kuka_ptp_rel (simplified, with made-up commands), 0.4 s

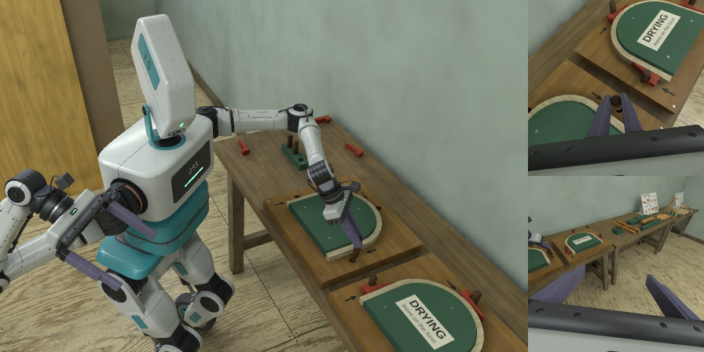R joints 113 125 -36 135 -54 89 22, 242 -387 403, 86 11 -50, 8 -99 -8, 128. L joints 92 33 -90 95 -119 77 68, 623 148 128, 55 3 -83, 5 -100 0, 20. Torso joints 303. Base. Camera 744 -891 1157, -31 72 -62, 91 41 3

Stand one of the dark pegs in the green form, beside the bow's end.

L: PTP_REL {A1 -0.35, A2 -0.19, A3 -0.12, A4 -0.04, A5 -0.28, A6 -0.46, A7 -0.22}
L: GRIP(0.3)
